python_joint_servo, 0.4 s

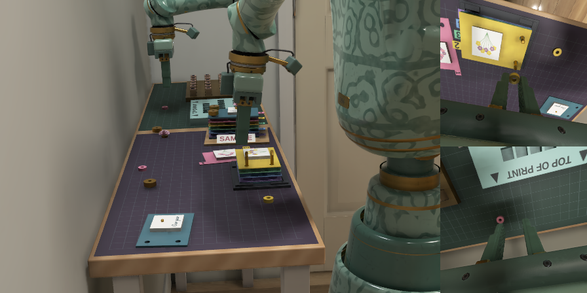R joints 59 68 -55 81 110 -103 49, 475 -502 85, 0 1 -100, 13 99 1, 29. L joints 105 32 -118 124 96 -78 110, 390 116 96, 12 -2 -99, 13 99 -1, 16. Torso joints 319. Base. Camera 589 1147 406, -15 -94 -30, -98 17 -5
right.servo_j([1.024, 1.185, -0.967, 1.410, 1.913, -1.800, 0.851])
right.gripper.move(0.029)
left.servo_j([1.831, 0.558, -2.053, 2.164, 1.672, -1.363, 1.917])
left.gripper.move(0.016)
torso.move(0.319)
base.move(0.000, 0.000, 0.000)

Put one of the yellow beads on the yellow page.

right.servo_j([1.000, 1.128, -0.946, 1.212, 1.851, -1.730, 0.669])
left.gripper.move(0.012)
